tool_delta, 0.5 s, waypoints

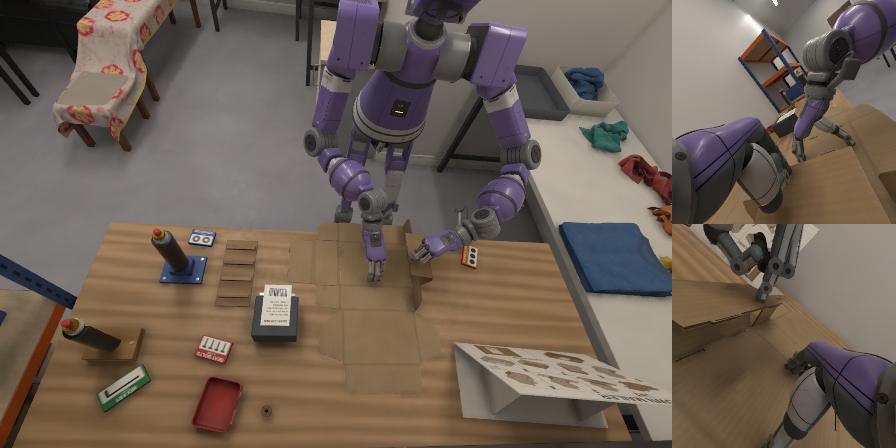R 234 923 440, 0 100 -4, 19 -4 -98, 96, tips 13 -14 121, 21 105 124, 4 106 126, -12 107 122. L 349 834 420, -37 91 -16, 84 41 35, 0, tips 21 -44 81, 17 -50 125, 6 -43 74, -10 -41 66. Base. Camera 937, 10 84 53, 99 -12 0

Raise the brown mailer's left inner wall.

R501494519503500501494t506506501i500500500m501492502r500500500 L494501478496500500500t500500500i500503499m500500500r500500500 B500500500
